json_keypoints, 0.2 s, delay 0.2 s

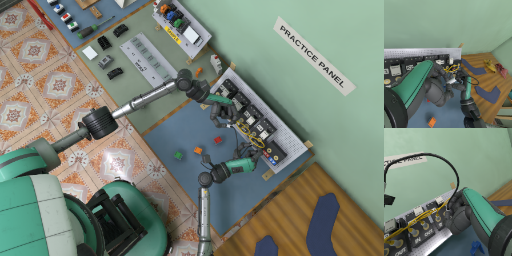R 716 -162 148, 91 32 -26, 40 -79 46, 1, tips 18 35 106, 19 56 108, 7 45 64, -10 42 58, -21 41 53. L 661 -70 229, -34 -79 -51, -94 26 22, 0, tips 18 -34 106, 19 -54 108, 6 -45 63, -10 -43 56, -22 -42 51. Base. Camera 382 -212 1125, 19 23 -95, 77 -64 0
{"right": {"points": [606.7, -199.7, 179.2, 712.0, -153.7, 143.1, 720.3, -170.1, 152.5], "thumb": [17.7, 34.6, 105.8], "index": [18.6, 56.0, 107.7], "middle": [6.7, 44.5, 64.4], "ring": [-10.0, 41.5, 57.9], "little": [-21.4, 40.8, 52.6]}, "left": {"points": [701.4, 25.2, 289.4, 651.0, -67.3, 231.0, 670.1, -72.6, 226.5], "thumb": [17.5, -34.3, 106.5], "index": [19.1, -54.4, 107.7], "middle": [6.4, -44.7, 63.1], "ring": [-9.9, -43.2, 56.0], "little": [-22.0, -42.1, 50.6]}, "base": [0.0, 0.0, 0.000]}

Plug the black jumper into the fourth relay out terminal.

{"right": {"points": [618.8, -200.4, 186.0, 725.0, -154.5, 152.9, 732.9, -170.4, 162.1], "thumb": [18.3, 36.8, 104.4], "index": [19.0, 52.1, 105.7], "middle": [6.6, 44.5, 64.3], "ring": [-10.1, 41.7, 57.6], "little": [-20.6, 40.7, 52.8]}, "left": {"points": [712.3, 26.1, 274.8, 659.3, -67.4, 220.4, 677.9, -73.0, 215.7], "thumb": [17.8, -37.8, 104.5], "index": [19.7, -50.0, 104.8], "middle": [6.4, -44.3, 63.5], "ring": [-10.0, -43.4, 55.9], "little": [-21.5, -41.7, 50.9]}, "base": [0.2, 0.0, 0.000]}
